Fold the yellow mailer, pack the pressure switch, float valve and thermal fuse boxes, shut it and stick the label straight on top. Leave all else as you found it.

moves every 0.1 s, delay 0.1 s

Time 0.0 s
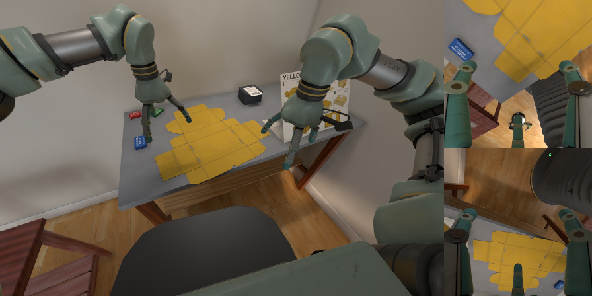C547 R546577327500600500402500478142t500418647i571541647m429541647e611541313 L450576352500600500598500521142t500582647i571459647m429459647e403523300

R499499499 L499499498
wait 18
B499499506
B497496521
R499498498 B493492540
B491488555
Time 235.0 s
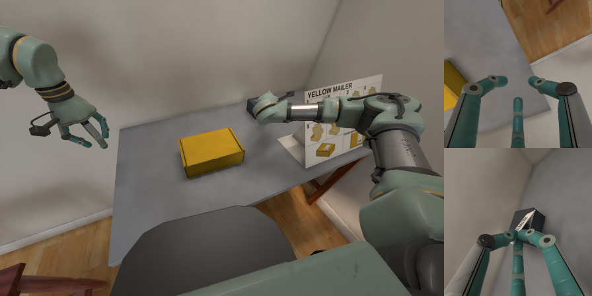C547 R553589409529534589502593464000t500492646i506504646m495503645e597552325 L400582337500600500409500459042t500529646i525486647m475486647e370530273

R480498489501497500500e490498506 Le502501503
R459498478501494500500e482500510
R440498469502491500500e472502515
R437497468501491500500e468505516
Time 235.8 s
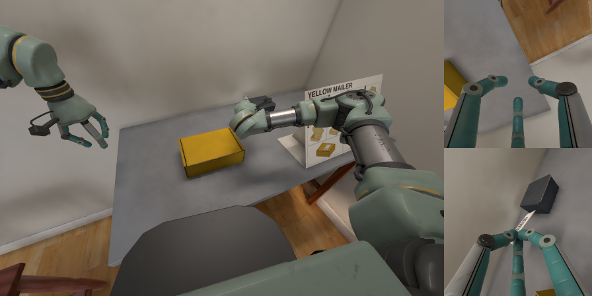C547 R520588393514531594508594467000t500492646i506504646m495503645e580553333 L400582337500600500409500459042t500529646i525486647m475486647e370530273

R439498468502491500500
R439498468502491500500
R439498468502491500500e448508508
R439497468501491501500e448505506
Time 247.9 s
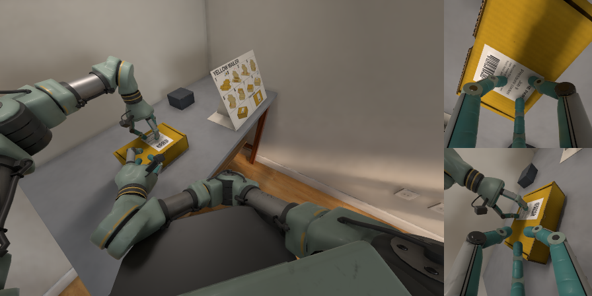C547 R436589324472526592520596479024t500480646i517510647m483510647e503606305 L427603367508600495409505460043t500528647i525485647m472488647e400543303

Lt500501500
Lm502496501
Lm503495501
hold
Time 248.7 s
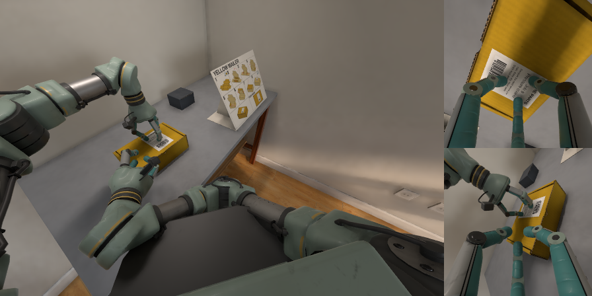C547 R435588323472525593520596480024t500480646i517510647m483510647e502607303 L429603366507600495409504460042t500529646i525485647m476485647e399543303

L518505486499500500500
L519505484
L519505484500500500500m499498501
L520505484
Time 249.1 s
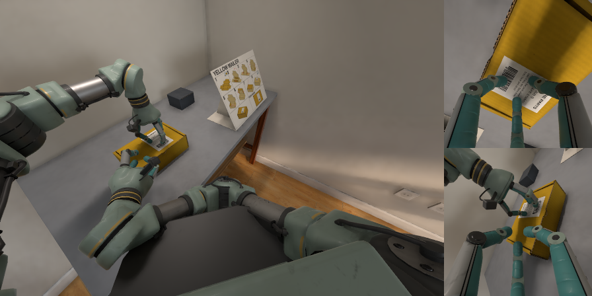C547 R435588323472525593520596480024t500480646i517510647m483510647e502607303 L435603361506600496409504460042t500529646i525485647m476484647e397543302

L520505485m499499501
L520505485499500500500
L520505485m499499501
L518505486
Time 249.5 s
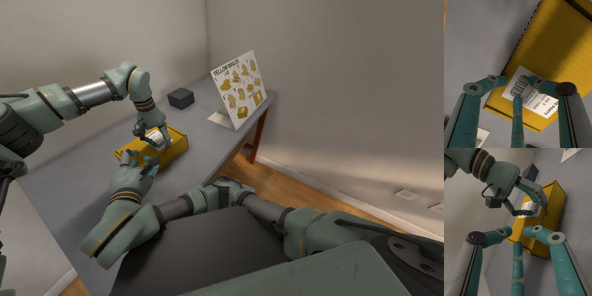C547 R435588323472525593520596480024t500480646i517510647m483510647e502607303 L440603357505600497409504459042t500529646i525485647m475486647e397544301

L513505490
Lt500501501m500498501
L504504496
hold
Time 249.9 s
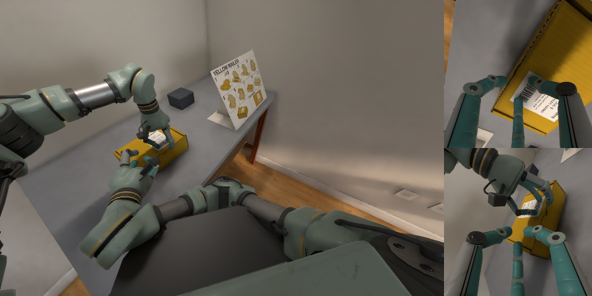C547 R435588323472525593520596480024t500480646i517510647m483510647e502607303 L443604355505600497409504459042t500529647i525485647m475486647e397544301

Lm500497501
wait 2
L501486497500500501500t500506501i504498500m496495501
L497469496t500512500i507496499m491492500
L483453494501500502500i507496500
L468450490501500502500t500504499m495498499
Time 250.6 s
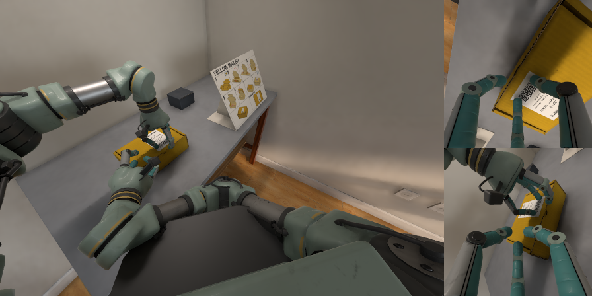C547 R435588323472525593520596480024t500480646i517510647m483510647e502607302 L443600354504600497409503459051t500534647i528484647m472482648e397541301

L457451487502500503500m499501499
L454453487
L455453487501500502500
L458456488501500502500
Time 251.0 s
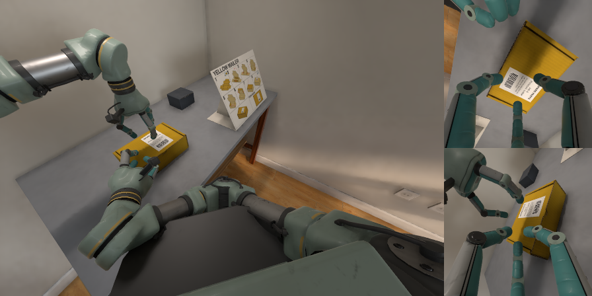C547 R435588323472525593520596480024t500480646i517510647m483510647e502607302 L430583351502600499409501460060t500538647i532481647m467480646e390530293

L472468492
L486483495
hold
hold
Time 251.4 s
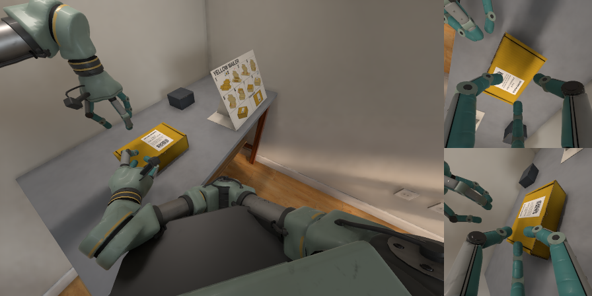C547 R435588323472525593520596480024t500480646i517510647m483510647e502607303 L418572348501600500409501460060t500538646i532481647m467481646e385523287

hold
hold
hold
B497497500
B488488500
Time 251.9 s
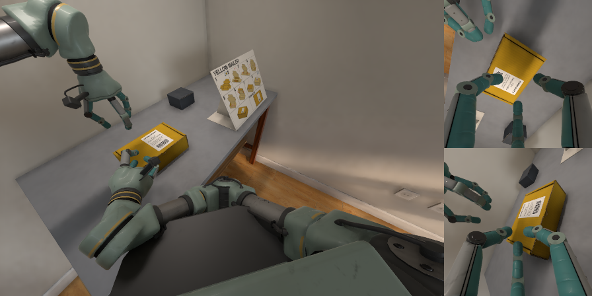C547 R435588323472525593520596480024t500480646i517510647m483510647e502607302 L418572348500600500409500460060t500538646i532481647m467481646e385522287

B477477500
B469469499
B468468499
L503498498 B474474499
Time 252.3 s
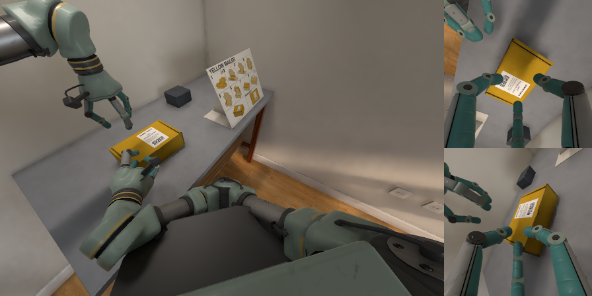C547 R437588322472525593520596480024t500480646i517510647m483510647e504608301 L419572347501600500409500460060t500538646i532481647m467481646e387522285

B486486500
hold
hold
hold
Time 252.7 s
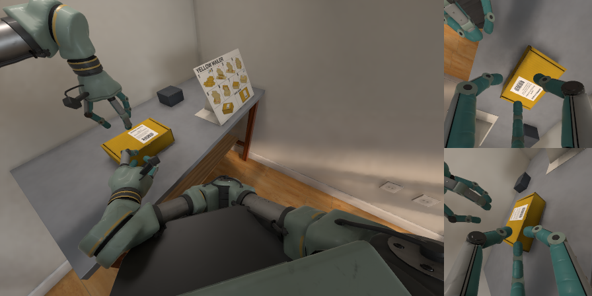C547 R435588324472525593520596480024t500480646i517510647m483510647e501607304 L417572349500600500409500459060t500538646i532481647m467481646e384523288

hold
hold
hold
hold
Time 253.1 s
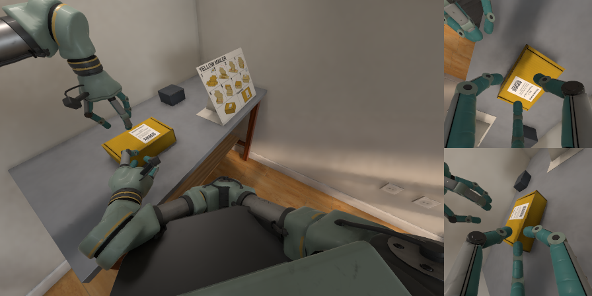C547 R436588323472525593520596480024t500480646i517510647m483510647e502607302 L418572348500600500409500459060t500538646i532481647m467481646e385522287

hold
hold
hold
hold
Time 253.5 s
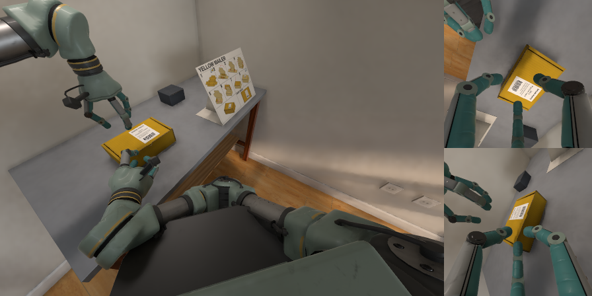C547 R435588323472525593520596480024t500480646i517510647m483510647e502607302 L418572348500600500409500460060t500538646i532481647m467481646e386522286

hold
hold
hold
hold
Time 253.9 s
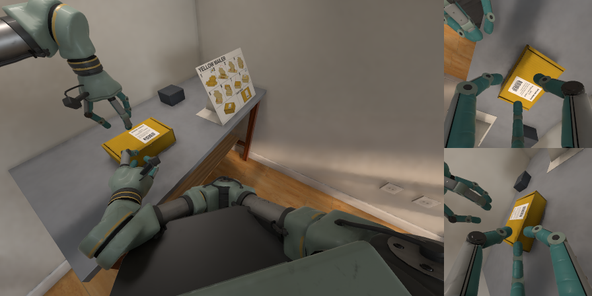C547 R435588323472525593520596480024t500480646i517510647m483510647e502607302 L418572348500600500409500460060t500538646i532481647m467481646e385522287

L501499499
hold
hold
hold
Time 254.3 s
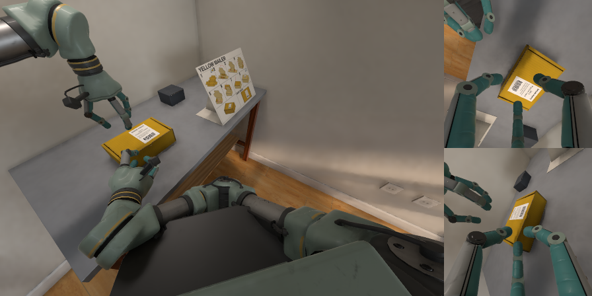C547 R435588323472525593520596480024t500480646i517510647m483510647e502607302 L418572348500600500409500460060t500538646i532481647m467481646e385522287

hold
hold
hold
hold
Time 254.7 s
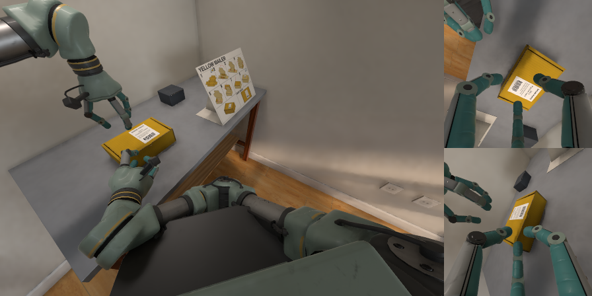C547 R435588323472525593520596480024t500480646i517510647m483510647e502607302 L418572348500600500409500460060t500538646i532481647m467481646e385522287

done
